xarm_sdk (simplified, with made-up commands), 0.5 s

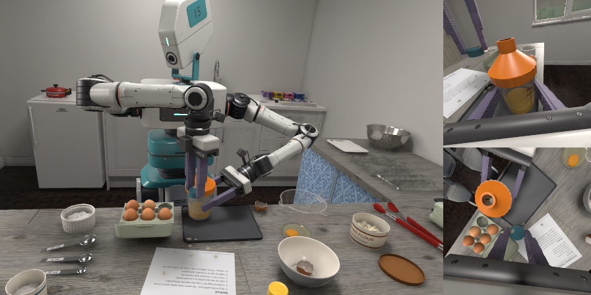R 496 -34 158, -1 2 -100, 92 39 0, 38. L 397 4 61, 19 -92 -34, -98 -20 0, 80. Base. Camera 1180 -193 537, -89 30 -34, 28 96 8
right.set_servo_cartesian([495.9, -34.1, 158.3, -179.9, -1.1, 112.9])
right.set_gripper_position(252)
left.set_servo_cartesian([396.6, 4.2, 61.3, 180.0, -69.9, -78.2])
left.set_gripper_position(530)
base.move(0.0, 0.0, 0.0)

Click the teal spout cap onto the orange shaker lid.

right.set_servo_cartesian([437.3, -10.8, 206.0, -179.8, -1.1, 112.9])
right.set_gripper_position(124)
left.set_servo_cartesian([396.5, 4.3, 61.8, 180.0, -70.0, -78.2])
left.set_gripper_position(428)
